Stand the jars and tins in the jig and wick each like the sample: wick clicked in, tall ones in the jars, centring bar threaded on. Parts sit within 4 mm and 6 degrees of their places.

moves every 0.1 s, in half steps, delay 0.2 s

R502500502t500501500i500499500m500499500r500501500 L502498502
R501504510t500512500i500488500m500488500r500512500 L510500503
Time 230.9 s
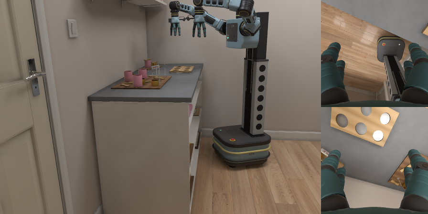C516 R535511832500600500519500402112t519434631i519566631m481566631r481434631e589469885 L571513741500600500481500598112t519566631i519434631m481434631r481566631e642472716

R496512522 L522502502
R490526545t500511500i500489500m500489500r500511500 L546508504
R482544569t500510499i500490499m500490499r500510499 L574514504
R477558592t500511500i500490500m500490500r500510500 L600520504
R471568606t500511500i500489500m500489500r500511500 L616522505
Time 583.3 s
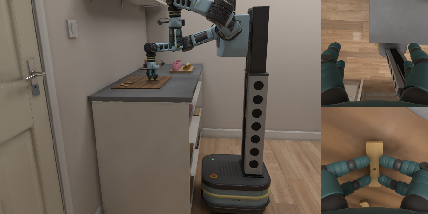C516 R488584711500600501520500402011t519487609i519514609m481514608r481487608e551527754 L523520615500600500515500599112t519566631i519434631m481434631r481566631e568486557

R573500464498548500500
R573500468500544504500
R570504472501534512500r500503498
R562506479502524520500
R549506484504512524500e524524522
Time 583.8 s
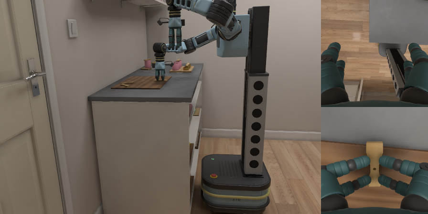C516 R503584704498600501487501401011t519487609i519514609m481513608r481487608e555532760 L523520615500600500515500599112t519566631i519434631m481434631r481566631e568486557

R535508491504506520500
R520514496503502514500
R512516499
hold
hold
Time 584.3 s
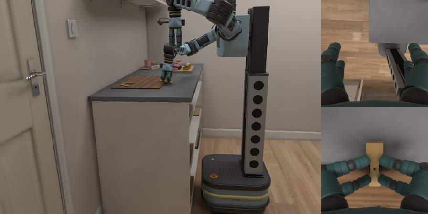C516 R511586701484599504479500402011t519487608i519514609m481513608r481487608e559536764 L523520615500600500515500599112t519566631i519434631m481434631r481566631e568486557

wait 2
Rt500501499i500498499m500498499r500502499
Rt500499500i500499500m500499500r500499500
Rt500498500i500502500m500502500r500498500
Rt500496500i500505500m500505500r500495500
Rt500493500i500508500m500508500r500493500
hold
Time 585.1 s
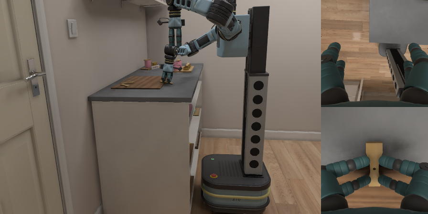C516 R511587701484599504479500402012t519486608i519514609m481513608r481486608e560537764 L523520615500600500515500599112t519566631i519434631m481434631r481566631e568486557

Rt500496500
Rm500502501r500498501
R496502504
R488504505
R479508506m500501500r500499500
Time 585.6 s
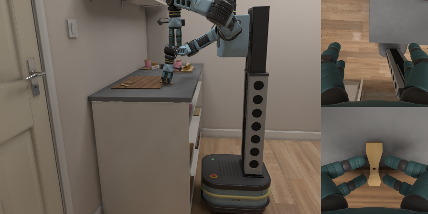C516 R511587701484599504479500402027t519479609i519522609m481521609r481479609e560537764 L523520615500600500515500599112t519566631i519434631m481434631r481566631e568486557

R475508506
R479508506
R488504505
hold
hold
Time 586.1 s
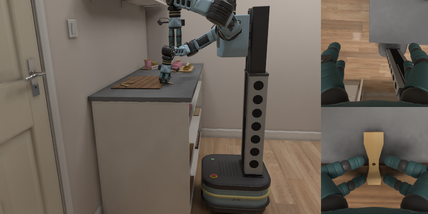C516 R507589702484599504479500402027t519479609i519522609m481522609r481478609e559537763 L523520615500600500515500599112t519566631i519434631m481434631r481566631e568486557

hold
Rt500504500i500495500m500496500r500505500
hold
Rt500504500m500496500
Rt500504501i500495501m500496501r500505501
Rt500504500i500495500m500501500r500499500
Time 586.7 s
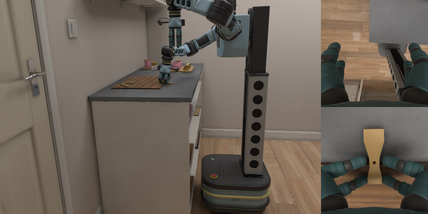C516 R506589702484599504479500402020t519482609i519518609m481519608r481482609e559537763 L523520615500600500515500599112t519566631i519434631m481434631r481566631e568486557

Rt500505500i500495500m500501500r500499500
Rt500505500i500495500
Rt500500499i500499500m500499500r500502500
Rt500501498i500497497m500496498r500505498
Ri500496497m500495498
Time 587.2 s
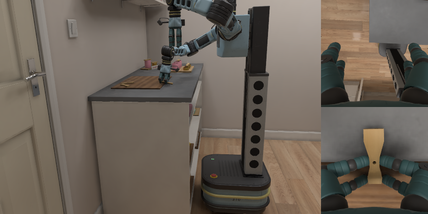C516 R506589702484599504479500402010t519487609i519513609m481519609r481482609e559537763 L523520615500600500515500599112t519566631i519434631m481434631r481566631e568486557

hold
Ri500497498
R502498500
R502490500
R502478500
R502452502
R502426502
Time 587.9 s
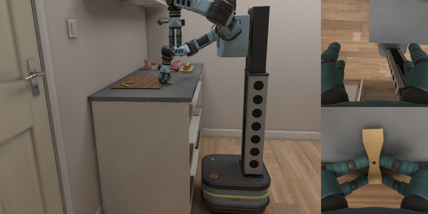C516 R506589702484599504479500402010t519486608i519513609m481518608r481483609e559537763 L523520615500600500515500599112t519566631i519434631m481434631r481566631e568486557

R502396502
R502378504500498500500
R503372518500494498500
R503380536500488498500
R507406569500480494500
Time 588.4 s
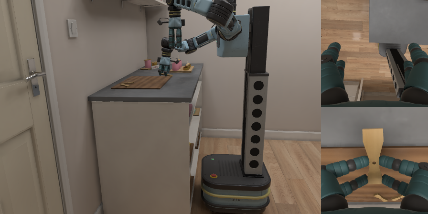C516 R506574702483599503479500402010t519486608i519513609m481518608r481483609e557531764 L523520615500600500515500599112t519566631i519434631m481434631r481566631e568486557

R510432597503472492500e527454568
R512462623503464490500e547454588
R513482637503460490500e561460591
R514492646501458490500
R514496648501458490500
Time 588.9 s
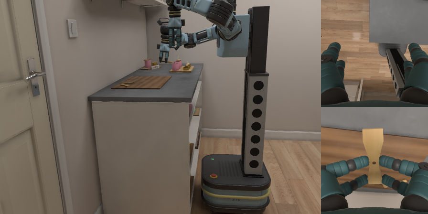C516 R507555716486599502494501400010t519486608i519513609m481518608r481483609e559522774 L523520615500600500515500599112t519566631i519434631m481434631r481566631e568486557

R516498648503458490500
R516498646503458490500
R519500644503456492500
R523498644503456492500
R527498645502456494500
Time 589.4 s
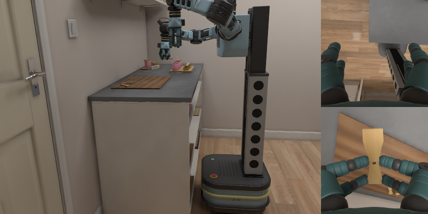C516 R509555743492600500521501402010t519486608i519513609m481518608r481483609e574517790 L523520615500600500515500599112t519566631i519434631m481434631r481566631e568486557

R529498645504456494500
R531498643504456494500
R533498641504456494500
R537500639502456496500
R541500640502454496500
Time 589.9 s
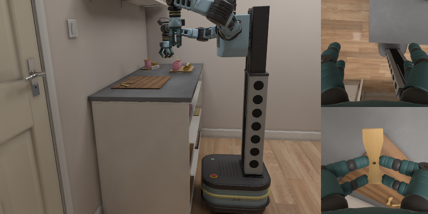C516 R513554772497600499550501414010t519486608i519513609m481518608r481483609e588513798 L523520615500600500515500599112t519566631i519434631m481434631r481566631e568486557

R545500638502454498500
R547498638502454498500
R549498636502454500500
R551498635502454500500
R553498635502454500500
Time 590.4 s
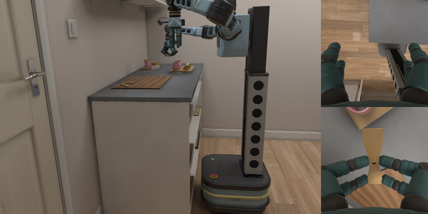C516 R522555804500600499577499437010t519486608i519513609m481518608r481483609e598510801 L523520615500600500515500599112t519566631i519434631m481434631r481566631e568486557

R553498635502456500500
R554498631504456500500
R550498622504458500500
R540498598504466500500
R528498570502476500500
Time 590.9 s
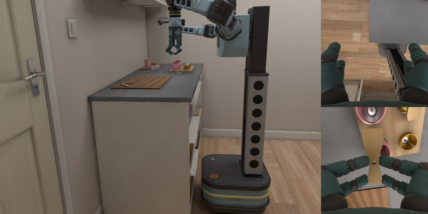C516 R532554833500600499593499464010t519486608i519513609m481518608r481483609e601508802 L523520615500600500515500599112t519566631i519434631m481434631r481566631e568486557

R515498537502486500500
hold
R502498502
hold
hold
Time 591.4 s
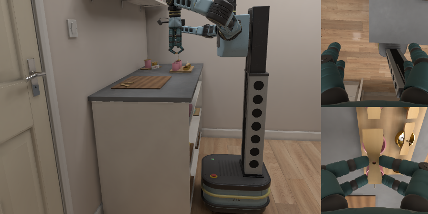C516 R537554847500600499598500480010t519486608i519513609m481518608r481483609e598508802 L523520616500600500515500599112t519566631i519434631m481434631r481566631e568486557

R502498498502500500500
hold
R502504498502502500500
R502514496500506500500
R502526496
R502536498
